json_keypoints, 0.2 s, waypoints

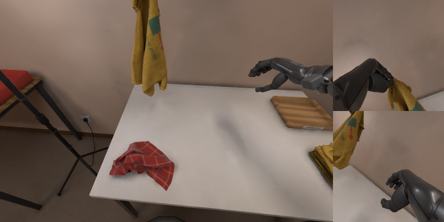R 533 -312 1063, 43 30 -85, 85 19 50, 43, tips 15 18 124, 21 75 126, 4 75 126, -13 76 122, -27 78 109. L 679 69 1330, 46 -15 -87, -88 0 -47, 0, tips 16 -40 125, 22 -52 126, 4 -47 125, -12 -47 121, -28 -49 110. Base. Head 0 42. Camera 113 5 1348, 69 0 -72, 0 -100 0
{"right": {"points": [481.8, -348.3, 1164.9, 507.0, -317.9, 1047.3, 559.9, -305.8, 1078.5], "thumb": [14.9, 17.8, 123.9], "index": [21.1, 75.5, 125.6], "middle": [4.3, 75.1, 125.6], "ring": [-12.6, 75.7, 121.5], "little": [-27.2, 78.0, 109.2]}, "left": {"points": [623.1, 86.7, 1435.1, 670.0, 68.9, 1325.6, 687.6, 69.0, 1335.0], "thumb": [15.9, -39.6, 124.6], "index": [21.5, -52.4, 126.3], "middle": [3.6, -46.7, 125.3], "ring": [-12.4, -47.1, 121.5], "little": [-28.1, -48.6, 109.5]}, "base": [0.0, 0.0, 0.000], "head": [0.001, 0.732]}

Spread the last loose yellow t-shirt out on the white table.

{"right": {"points": [480.5, -352.3, 1164.3, 505.7, -321.6, 1046.8, 558.9, -309.4, 1078.2], "thumb": [15.4, 17.2, 124.6], "index": [21.1, 75.6, 125.7], "middle": [4.4, 75.3, 125.6], "ring": [-12.6, 76.4, 121.5], "little": [-27.2, 77.4, 109.1]}, "left": {"points": [621.4, 81.0, 1436.8, 668.2, 64.3, 1327.1, 686.2, 64.2, 1336.7], "thumb": [21.5, -80.2, 100.2], "index": [17.8, -25.7, 112.8], "middle": [4.8, -35.9, 118.1], "ring": [-12.4, -47.0, 121.5], "little": [-27.9, -49.0, 109.4]}, "base": [-5.8, -35.1, -0.012], "head": [-0.003, 0.731]}
